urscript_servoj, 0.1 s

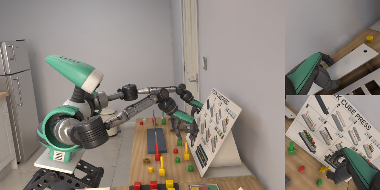R joints 126 58 -94 102 79 -72 42, 610 -218 105, 0 0 -100, 100 9 0, 32, tips 15 23 124, 24 70 125, 6 70 125, -10 40 66, -21 39 59. L joints 112 37 -93 60 80 -59 24, 757 253 23, 0 0 -100, -100 4 0, 52, tips 15 -12 125, 24 -78 126, 6 -79 125, -10 -40 66, -22 -39 60. Torso joints 131. Base. Camera 468 -1352 544, -3 98 -21, 100 1 -7
servoj([2.2024, 1.0051, -1.6360, 1.7850, 1.3789, -1.2585, 0.7394]) # right
rq_move(170) # right
set_thumb([0.015, 0.023, 0.124]) # right
set_index([0.024, 0.070, 0.125]) # right
set_middle([0.006, 0.070, 0.125]) # right
set_ring([-0.010, 0.040, 0.066]) # right
set_little([-0.021, 0.039, 0.059]) # right
servoj([1.9602, 0.6402, -1.6193, 1.0386, 1.3878, -1.0266, 0.4268]) # left
rq_move(117) # left
set_thumb([0.015, -0.012, 0.125]) # left
set_index([0.024, -0.078, 0.126]) # left
set_middle([0.006, -0.079, 0.125]) # left
set_ring([-0.010, -0.040, 0.066]) # left
set_little([-0.022, -0.039, 0.060]) # left
set_torso([0.131])
set_base([0.000, 0.000, 0.0000])

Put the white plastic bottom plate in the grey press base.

rq_move(169) # right
set_thumb([0.015, 0.023, 0.125]) # right
set_ring([-0.010, 0.041, 0.066]) # right
servoj([1.9632, 0.6375, -1.6168, 1.0336, 1.3901, -1.0317, 0.4227]) # left
rq_move(165) # left
set_thumb([0.017, -0.039, 0.120]) # left
set_index([0.023, -0.068, 0.124]) # left
set_middle([0.006, -0.068, 0.122]) # left
set_ring([-0.010, -0.040, 0.063]) # left
set_little([-0.021, -0.039, 0.057]) # left
